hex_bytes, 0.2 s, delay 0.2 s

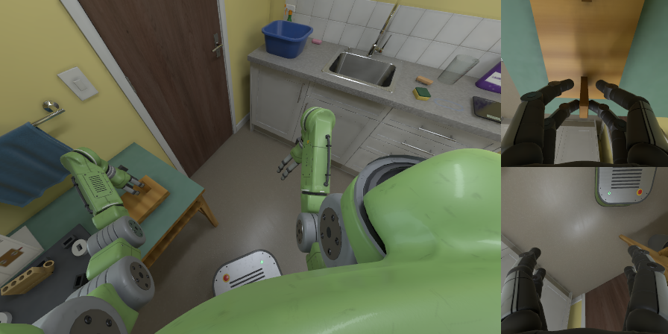R 196 589 376, 0 100 0, -93 0 -36, 126, tips 18 -74 147, 18 74 147, -18 74 147, -18 -74 147. L -525 695 346, 10 99 13, -84 1 54, 32, tips 18 24 146, 18 -24 147, -18 -13 147, -18 12 147. Base. Camera 807, 0 84 55, 100 0 0

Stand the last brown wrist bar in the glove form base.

800800800800800800000800800800800800800800800800800800800800800800800800800BFE800800800800800800800800800800800800800800800
